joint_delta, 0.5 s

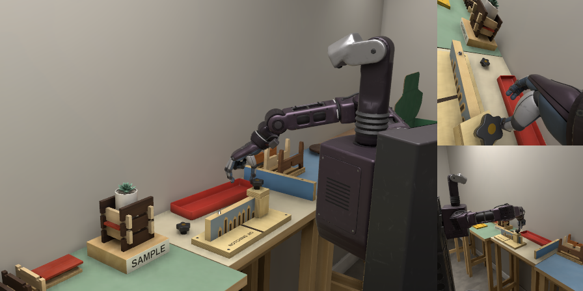R joints 105 35 -108 96 96 -42 8, 540 -25 125, 0 0 -100, 59 80 0, 43, tips 8 11 104, 20 66 105, 5 66 105, -8 34 55, -18 32 49. Torso joints 628. Base. Camera -636 802 641, 81 -51 -28, -53 -85 1

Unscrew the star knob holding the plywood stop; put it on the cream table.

R564543434637340509782495t507504501i500500500m500500500r500500500l500501501 B500500500
